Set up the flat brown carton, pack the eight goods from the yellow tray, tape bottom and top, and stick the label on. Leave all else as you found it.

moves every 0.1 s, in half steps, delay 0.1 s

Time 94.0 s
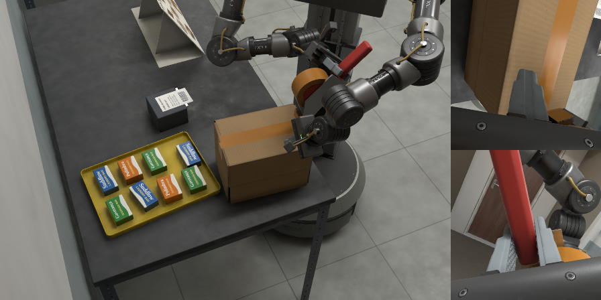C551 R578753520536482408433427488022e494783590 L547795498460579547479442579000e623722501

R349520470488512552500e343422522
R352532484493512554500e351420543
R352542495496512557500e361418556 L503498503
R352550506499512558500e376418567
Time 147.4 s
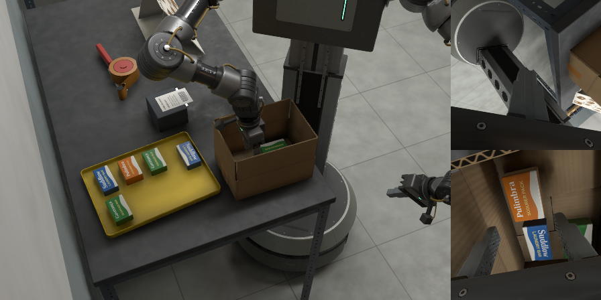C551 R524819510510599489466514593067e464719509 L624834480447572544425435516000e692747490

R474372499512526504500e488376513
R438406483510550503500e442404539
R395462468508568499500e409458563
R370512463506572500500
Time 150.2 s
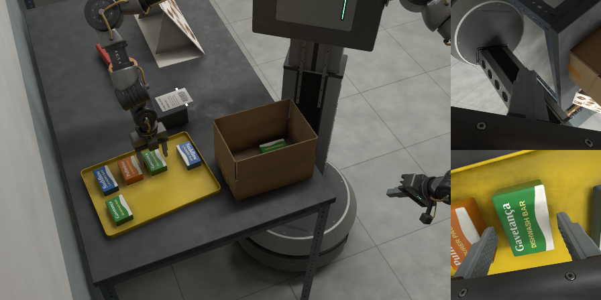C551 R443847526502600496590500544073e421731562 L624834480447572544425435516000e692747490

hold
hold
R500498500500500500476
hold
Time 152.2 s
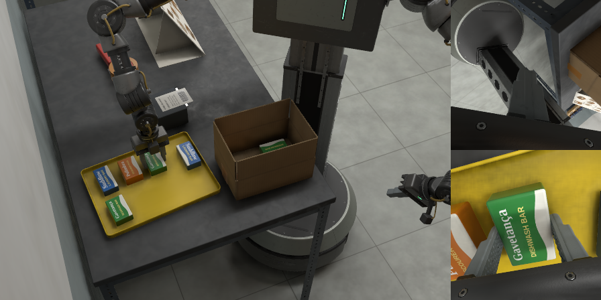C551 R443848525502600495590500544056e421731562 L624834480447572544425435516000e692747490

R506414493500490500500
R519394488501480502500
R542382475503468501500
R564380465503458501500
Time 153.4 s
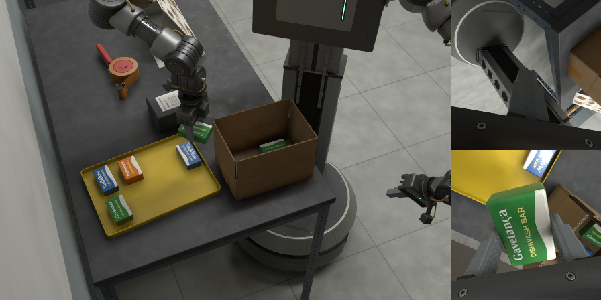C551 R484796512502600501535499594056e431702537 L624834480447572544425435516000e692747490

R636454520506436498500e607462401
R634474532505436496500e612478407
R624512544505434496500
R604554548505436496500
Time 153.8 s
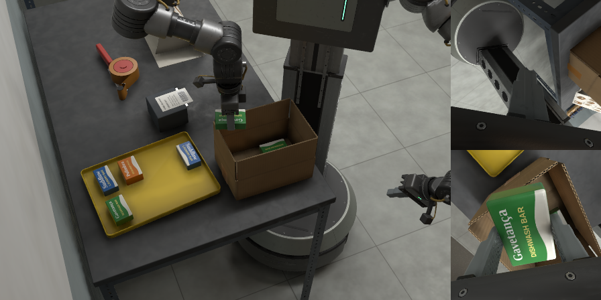C551 R510788516503600504493496600056e450695518 L624834480447572544425435516000e692747490

R561596536505454496500
R521626520506476498500
R494642511507492502500e505626502
R486644508508498503500e503624514
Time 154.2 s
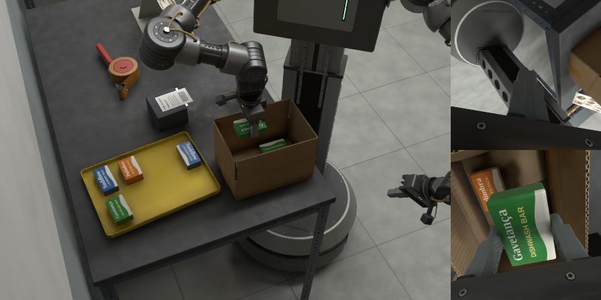C551 R521811522502599510466491594056e465717508 L624834480447572544425435516000e692747490

R487634505508502503500e499618524
R490618506507502502500e497598527
R488592507505502502500e500570522
R484572508506500504500
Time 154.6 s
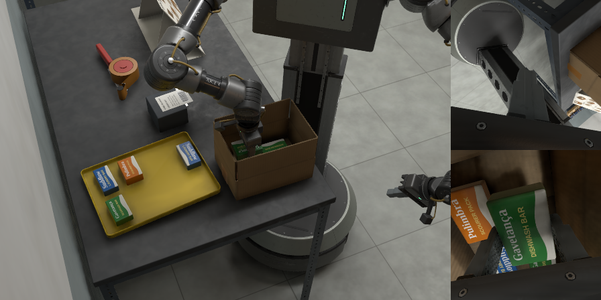C551 R519835524500599515466486593056e466737512 L624834480447572544425435516000e692747490

R486556508508500503500
R488550509507500502500
R491542505
R494532502501500502510
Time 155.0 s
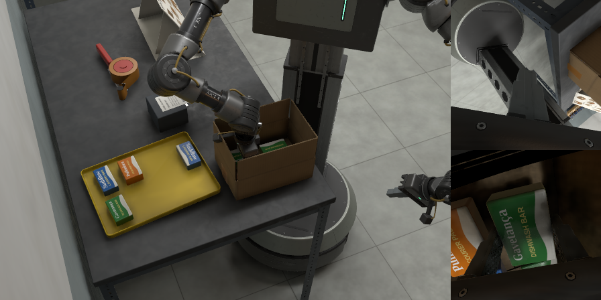C551 R517845525499598520467481592056e467744514 L624834480447572544425435516000e692747490

R500518500500500500508
hold
hold
hold
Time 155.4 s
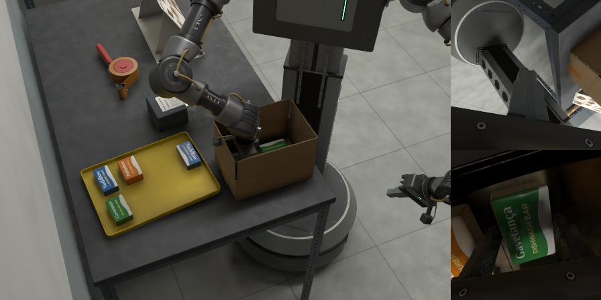C551 R517847525499598520467481592064e467745514 L624834480447572544425435516000e692747490

hold
R499476496
R501448491
R505420490497500499500
R510402492495500498500
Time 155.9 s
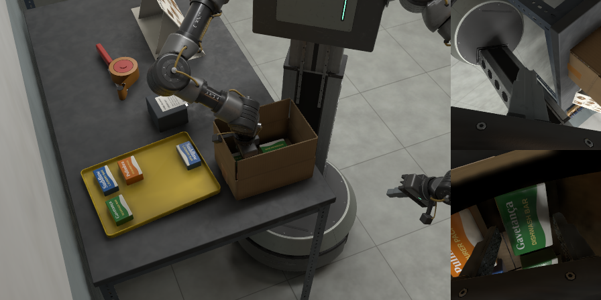C551 R517839524499598519467482592064e466739513 L624834480447572544425435516000e692747490

R512378493490500497500
R517360494488500496500
R517348494488500496500e498376477
R516348492488502496500e507348478
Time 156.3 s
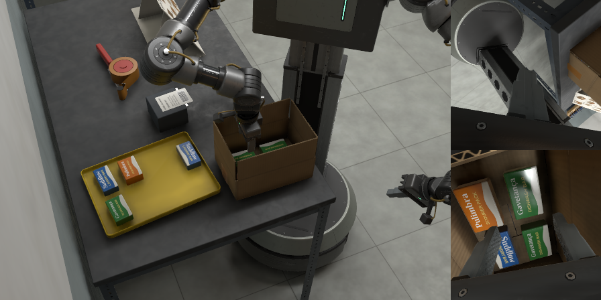C551 R520814522501599511466490594064e464721509 L624834480447572544425435516000e692747490

R506352476490514497500e500340496
R490364459494530500500e485354517
R460396430497552503500e451394538
R429432405497568503500e436434551
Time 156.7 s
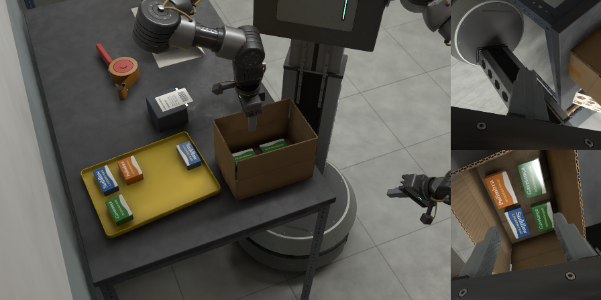C551 R518787515502600505483496599064e461693511 L624834480446572544425435516000e692747490

R399484406497582503500e421482556
R382524428496590501503
R380562472496590501500
R387586514494586502500
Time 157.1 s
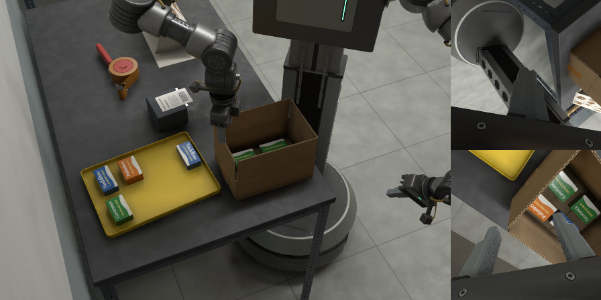C551 R497789501503600501540497592065e445695523 L624834480447572544425435515000e692747490

R402600551494576502500
R415606574496570500500
R433606586496560500500
R445604586496554500500e450576577
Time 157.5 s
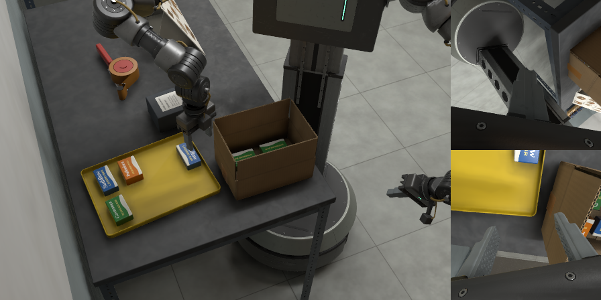C551 R480809513503600497577500563067e430711538 L624834480447572544425435516000e692747490

R464590568497544499500
R478572547497534499500
R490542523
R497516510500508500500
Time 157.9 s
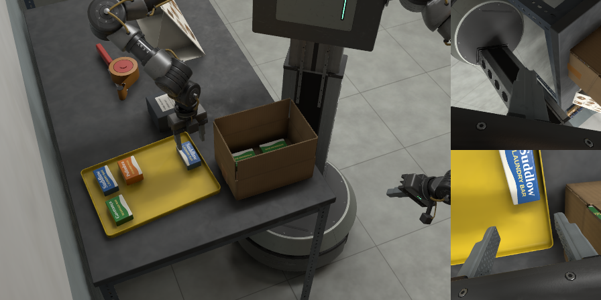C551 R475824523502600495590500543067e426721547 L624834480447572544425435516000e692747490

hold
R502498499500500500500
hold
R497510508
R489528521
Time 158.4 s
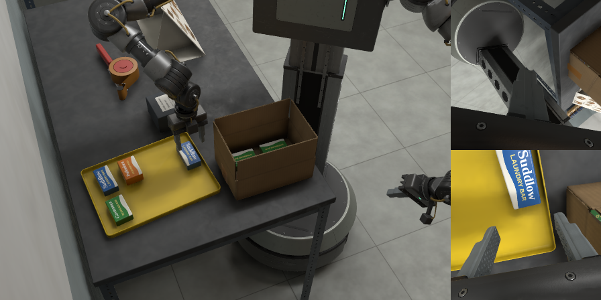C551 R475824523502600495590500543067e426722547 L624834480447572544425435516000e692747490

R482552537
R479574545
R480578538500498500500
R489570521
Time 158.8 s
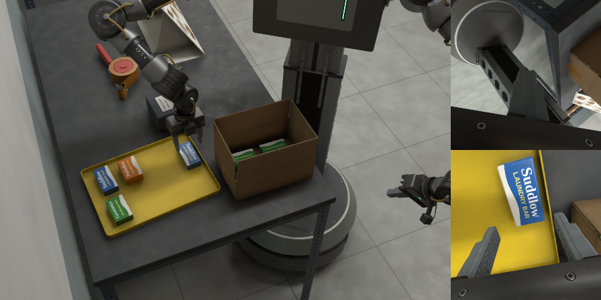C551 R473832529502600496590500543067e424727552 L624834480447572544425435516000e692747490

R496554506e507530502
R502546499
R501532497
R502516499
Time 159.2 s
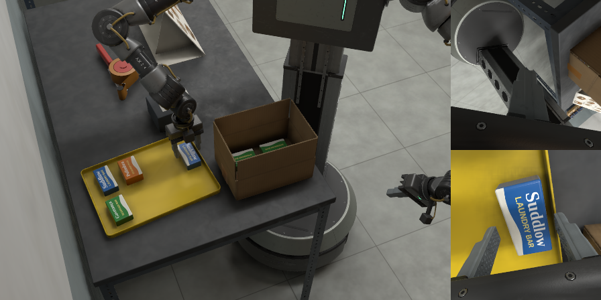C551 R471845531502600496590500544067e426736554 L624834480447572544425435516000e692747490

hold
hold
R501500502498500501475
R500500500
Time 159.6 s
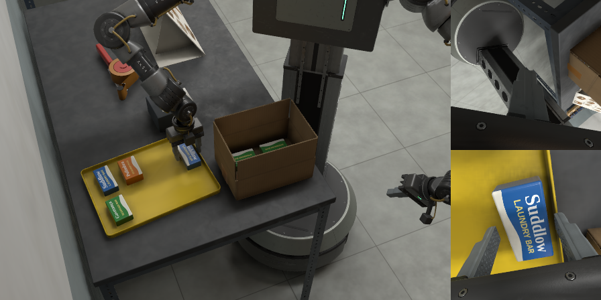C551 R471847531502600495590500544067e426736554 L624834480447572544425435516000e692747490

hold
hold
hold
hold
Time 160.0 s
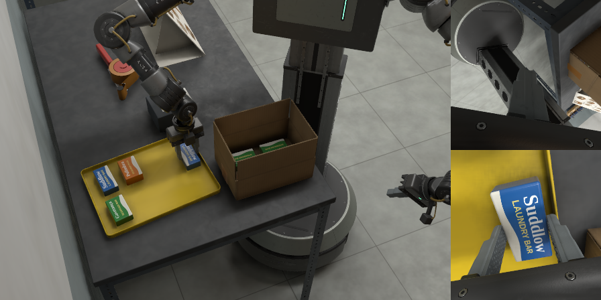C551 R471847531502600495590501544050e426736554 L624834480447572544425435516000e692747490

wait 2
R500472500
R500442500
R503408490500492500500
R505388479502482499500
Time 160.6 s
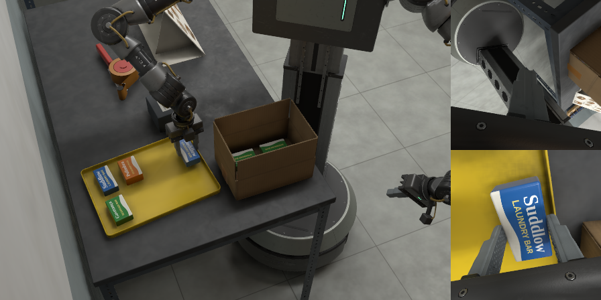C551 R471837531502600495589501545050e424730555 L624834480447572544425435516000e692747490

R512374454500472500500e500412466
R518372435501464502500e511404446
R529374420501458502500
R538376415501454502500
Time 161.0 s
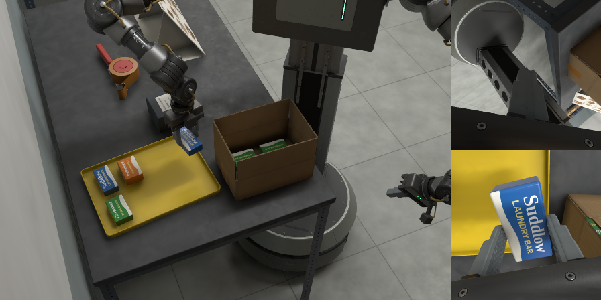C551 R474814520503600495577501563050e425713547 L624834480447572544425435516000e692747490

R551380416498450501500
R561384420498444501500
R581392432498438501500e567416425
R597400445499432503500e576416424
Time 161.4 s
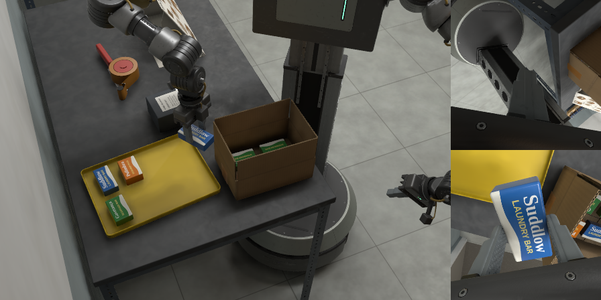C551 R486791505504600495550502587050e434697534 L624834480447572544425435516000e692747490

R617420474498426501500e586434424
R631440501498422501500e593450425
R638480535497424499500e601478422
R627520556496428500500
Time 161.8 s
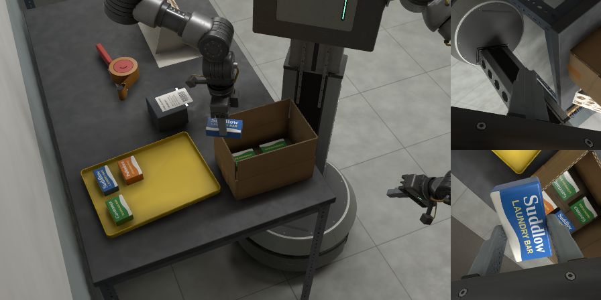C551 R506780502505600496508503600050e446688523 L624834480447572544425435516000e692747490

R598566559497438499500
R570604548497448499500
R532632522495470498500
R509642501490488495500e503636492
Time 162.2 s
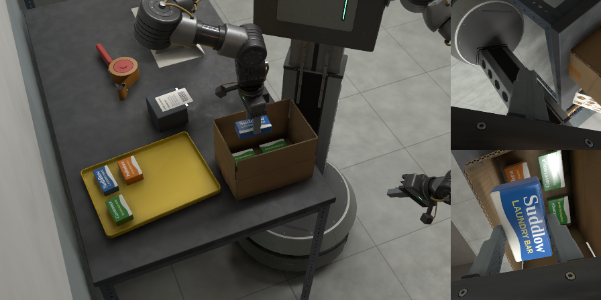C551 R525797512507600496467506594050e466703507 L624834480447572544425435516000e692747490

R493640488490498495500e482632514
R490630487488502496500e477620524
R489606489488502496500e477594528
R489584489489502498500e479574528
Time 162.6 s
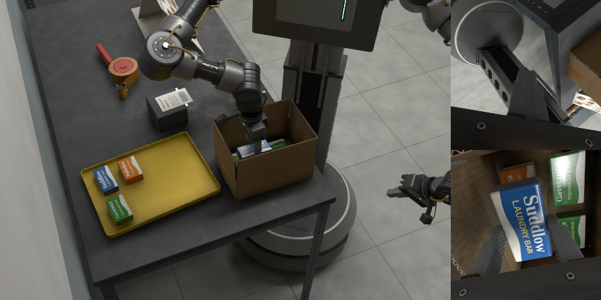C551 R524823510510599489466514593050e463726510 L624834480447572544425435516000e692747490

R491562488490502497500e480556527
R491554488492502497500
R493544494
R495534498497500499510
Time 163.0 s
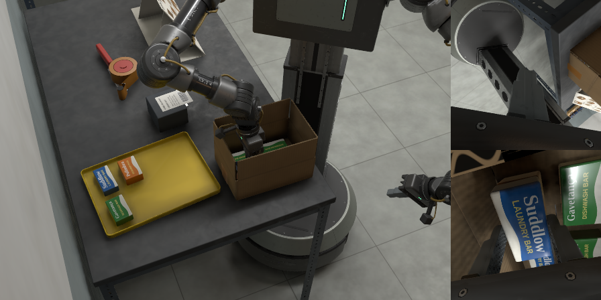C551 R523834508511598484467519592050e460736515 L624834480447572544425435516000e692747490

R497518499498500501508
R500508500
hold
hold
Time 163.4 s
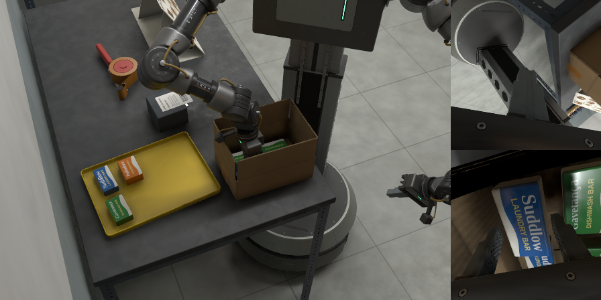C551 R523836508511598483466519592058e460738516 L624834480447572544425435516000e692747490

hold
hold
hold
R497476503
R495450508502500499500
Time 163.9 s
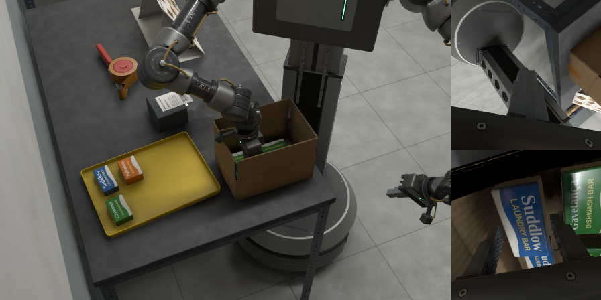C551 R523836508511598483467519592058e460738516 L624834480447572544425435516000e692747490

R498420511504500500500
R505402513508500503500
R511378513513500506500e532384455
R511360513516502507500e534362459
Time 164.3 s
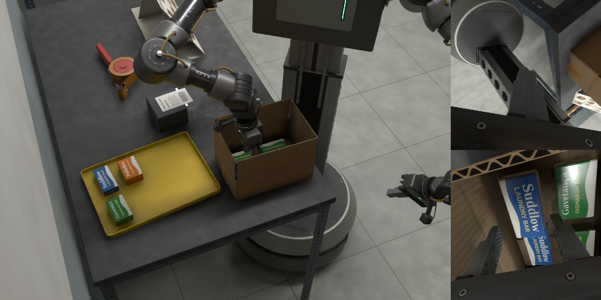C551 R523820510510599486467516593058e461722511 L624834480447572544425435516000e692747490

R506352510515508505500e522354479 Le500502500
R489360504511518502500e496366506
R442400482504534499500e439404543
R393446462498546494500e387452580
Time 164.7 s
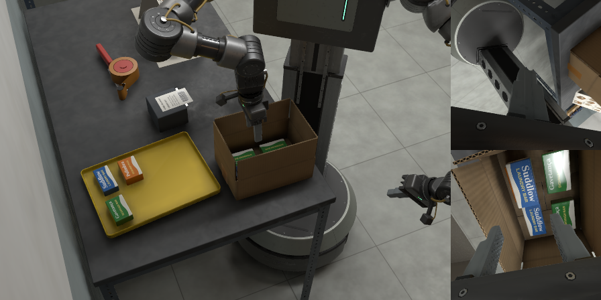C551 R524796512508599493471508595058e463702508 L624834480446572544425435515000e692747491

R359488452495552491500e359496608
R350508455496550491500e366518618 Le501494497
R350520462495548491500e384528620
R353526469495546491500e399530623
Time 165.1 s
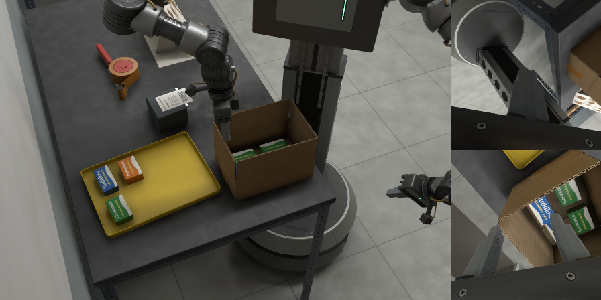C551 R496790503510599488507511599058e435698533 L624834480447572544425436515000e692746490

R355532479495544491500e418532620
R350536483496544491508
R350536489496542489500
R350538494496542489500
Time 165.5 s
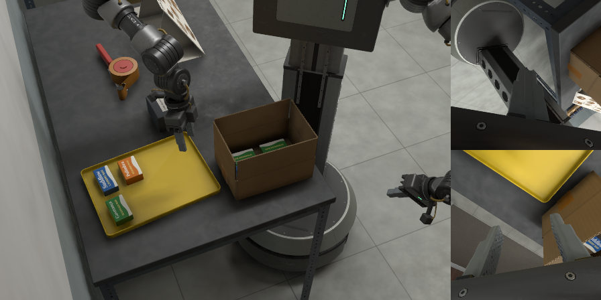C551 R468796499512598482537512592066e421705555 L624834480447572544425435516000e692746490

R353538501494542490500
R353538508496542489500
R354540516495542487500e481522572
R356540521495542487500e487514556
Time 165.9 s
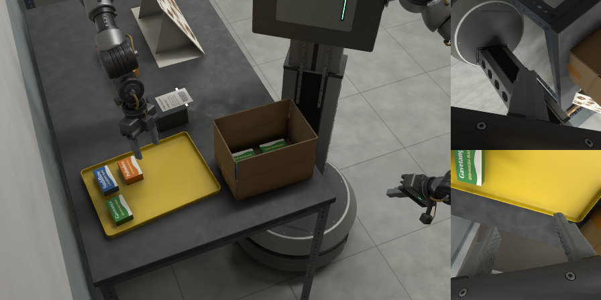C551 R439804500514596476562510578066e416710572 L624834480447572544425435516000e692746490

R359540529496544484500e491518549
R366538530496546484500
R394532530498544484500
R426520524497536486500
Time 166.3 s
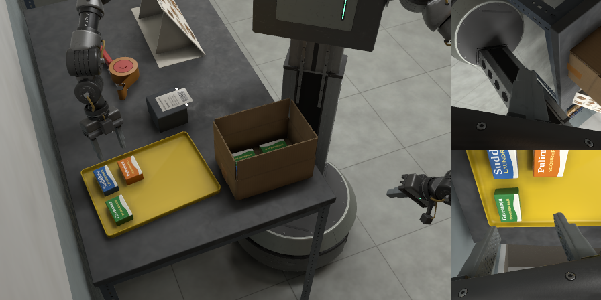C551 R413812506516594469583504556066e415714579 L624834480447572544425435516000e692746490

R465508514499522492500
R487504505
R499500498500502500500
hold
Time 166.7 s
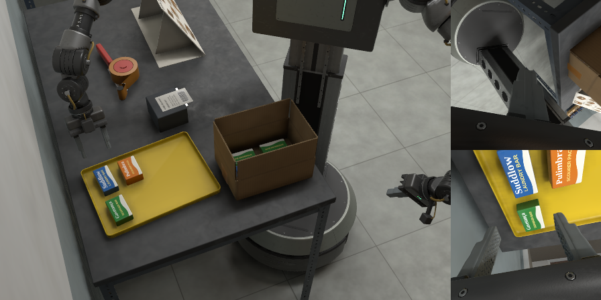C551 R406814508517593466589500545066e414715581 L624834480447572544425435516000e692746490

hold
R502522499
R501548497500498500500
R502584495500494500500
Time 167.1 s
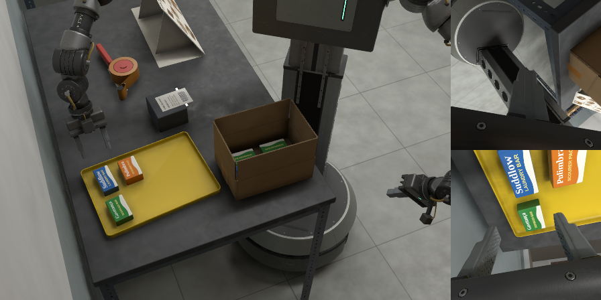C551 R406816508517593466590500545066e415717579 L624834480447572544425435516000e692746490

R502602493500494500500
R504610494500494500500
R502602495
R501580497
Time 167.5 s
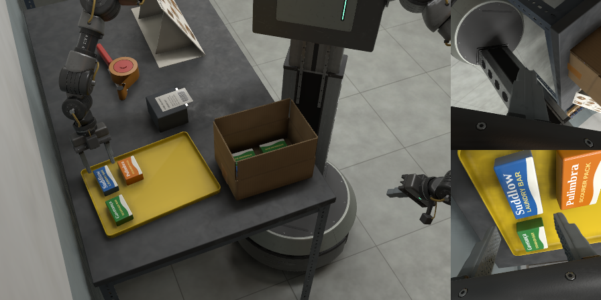C551 R406835506519593467588499548066e419729570 L624834480447572544425435516000e692746490

R500558500
R498542501
R500536500
R500524500
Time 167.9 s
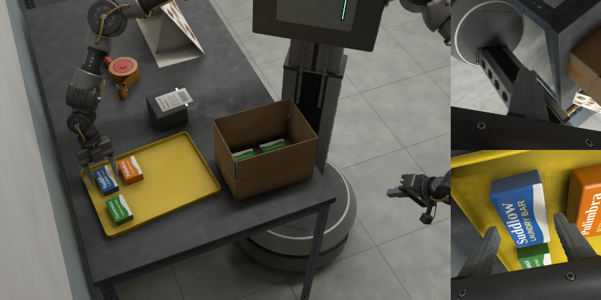C551 R406847506518593467587500548066e422737566 L624834480447572544425435516000e692746490

hold
hold
R500498500500500500476
hold
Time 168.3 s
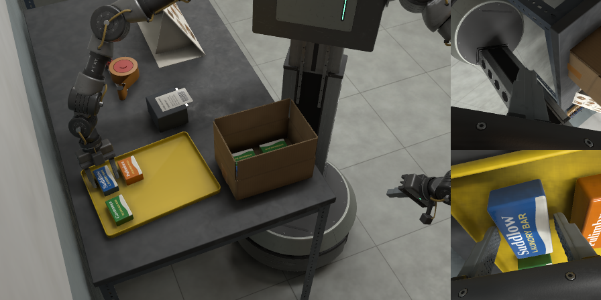C551 R406849506518593467588500548066e422738565 L624834480447572544425435516000e692746490

hold
hold
hold
hold
R500472500
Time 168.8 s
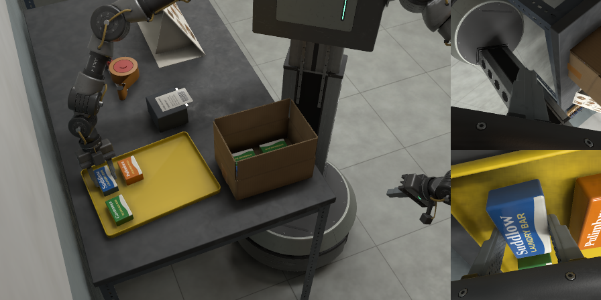C551 R406849506518593467588500548050e422738565 L624834480447572544425435516000e692746490

R504442499501498502500
R517406494500490504500
R541392489501478504500
R572386481503468503500
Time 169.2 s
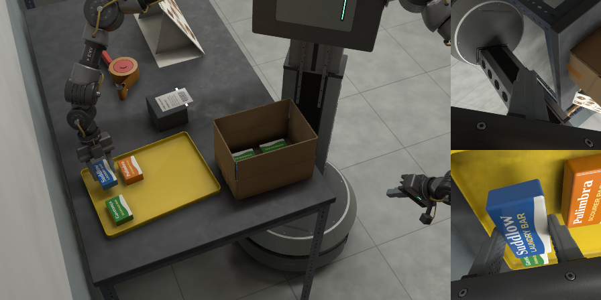C551 R409834505518593468584502554050e418727570 L624834480447572544425435516000e692746490

R600394476503464503500e487430501
R622404472503462503500e495436487
R632414477503462503500
R638424481503464503500
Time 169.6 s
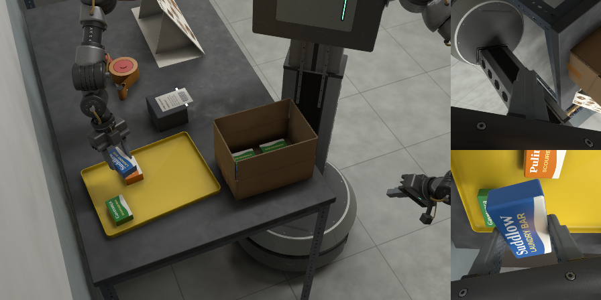C551 R430815500522594475569503572050e416714569 L624834480447572544425435516000e692746490

R642430486503464503500
R645434491503462501500
R649438496503462501500
R651444502502462499500e524468435
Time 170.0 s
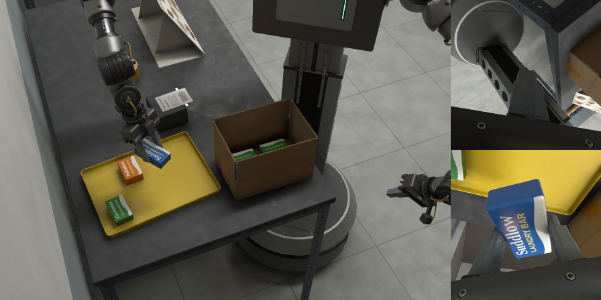C551 R457803498525595482550503587050e418709562 L624834480447572544425435516000e691746490

R653446507502462499500
R652452516502462499500
R652456521499462498500
R652462527499462498500e553478411
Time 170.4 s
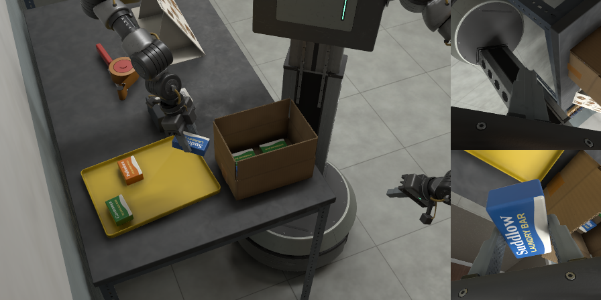C551 R486793500529595490526503596050e425703547 L624834480447572544425435516000e692746490

R650466532501462497500e566476404
R651472540500460496500e578480401
R650478545500460496500
R648490550498460494500
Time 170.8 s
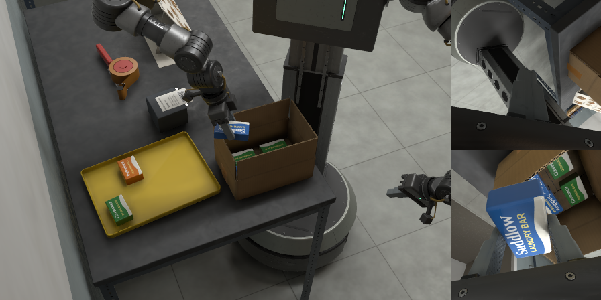C551 R515788507532595497501503600050e439699528 L624834480447572544425435516000e691746490

R645506558500458494500
R629538557499456492500
R608570551496458491500
R572608530493470492500e558612467
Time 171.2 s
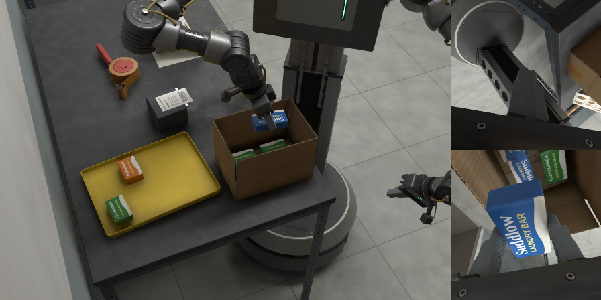C551 R541794517536593506472504596050e458708511 L624834480447572544425435516000e691746490

R536636510491486493500e529628497
R513646495490496495500e505632519
R505638492490500495500e495622532
R506616493488502496500e498602533
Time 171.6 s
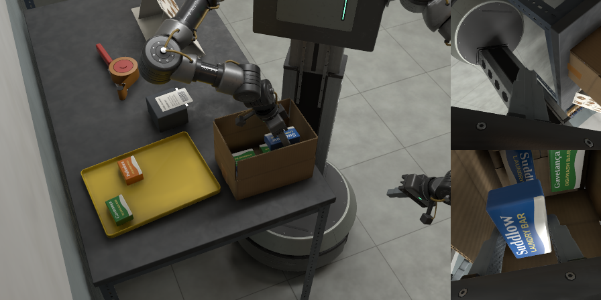C551 R547820518539592503466511593050e463733512 L624834480447572544425435516000e692746490

R506590493489502498500
R506568493490502497500
R506558493492500497500
R503546497
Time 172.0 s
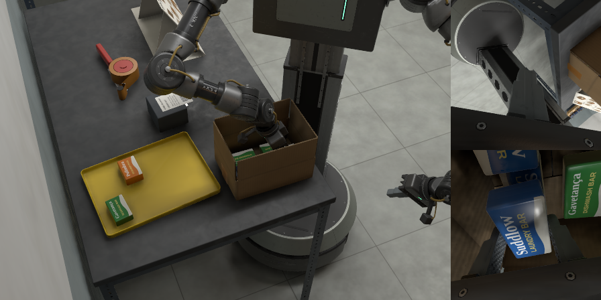C551 R549835517541591497466518593050e463746517 L624834480447572544425435516000e692746490

R499536498496500500510
R497520499498502501508
hold
R500500500500500500500
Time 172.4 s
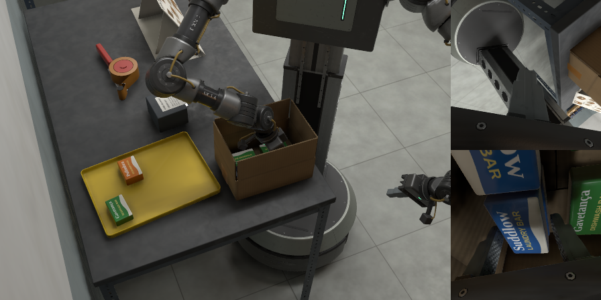C551 R549840517541591496467519592058e464749519 L624834480447572544425435516000e692746490

hold
hold
hold
R490478502
R482452503
